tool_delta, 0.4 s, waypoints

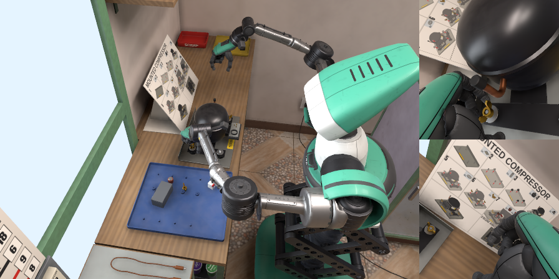R 51 810 1201, 1 100 0, -99 1 13, 30, tips 15 16 125, 15 78 125, 6 44 74, -10 40 66, -21 39 59. L -56 986 893, -1 100 0, 37 1 -93, 31, tips 15 -16 124, 13 -81 126, 7 -43 74, -10 -40 66, -21 -39 59. Base. Camera 1848, 0 73 69, 100 0 0

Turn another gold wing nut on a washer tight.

R500499500501500501499t500500500i500500500m500500500r500499500l501500500 L501530500501498501499t500499500i502502500m500500500r500500500l500500500 B500500500
